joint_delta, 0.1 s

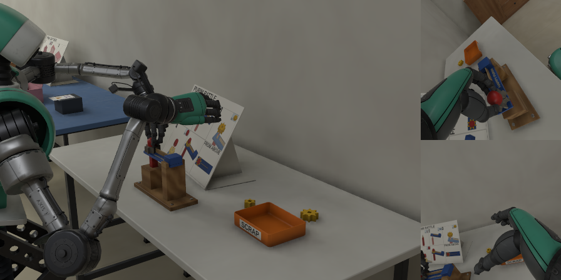R joints 22 37 23 134 -112 74 -125, 478 -225 1130, 34 79 -51, 94 -25 24, 96, tips 15 -12 123, 21 106 124, 4 106 125, -13 107 122, -28 104 102. L joints 110 61 -105 96 123 -61 -55, 512 204 931, 0 2 -100, -18 98 2, 24, tips 14 -26 124, 24 -66 125, 6 -65 125, -10 -41 59, -21 -40 53. Torso joints 217. Base. Camera -16 -1459 1484, 38 87 -31, 91 -41 -2

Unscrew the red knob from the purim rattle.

R495497500499498497496500 L549561446624320631852485t505481495i499508498m500507497r500499498l500499498 T502 B500500500
